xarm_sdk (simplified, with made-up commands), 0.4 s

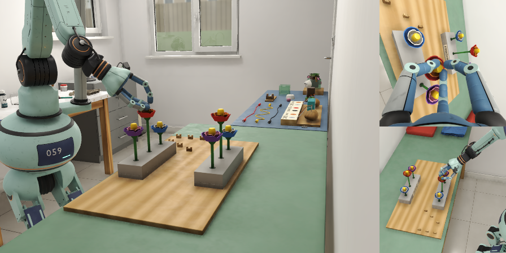R 479 100 210, 49 59 -64, 87 -31 38, 12, tips 0 -15 146, 9 5 144, -13 9 146. Base. Camera 1316 -598 406, -67 70 -25, 73 68 -3
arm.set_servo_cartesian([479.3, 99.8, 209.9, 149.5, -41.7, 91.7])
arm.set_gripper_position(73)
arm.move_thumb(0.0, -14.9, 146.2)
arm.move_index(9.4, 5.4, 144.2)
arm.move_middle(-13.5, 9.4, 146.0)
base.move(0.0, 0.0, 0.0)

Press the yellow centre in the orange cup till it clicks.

arm.set_servo_cartesian([479.3, 99.8, 213.9, 149.5, -41.7, 91.7])
arm.set_gripper_position(63)
arm.move_thumb(0.0, -12.9, 145.2)
arm.move_index(11.7, 6.7, 145.6)
arm.move_middle(-12.4, 6.1, 145.3)
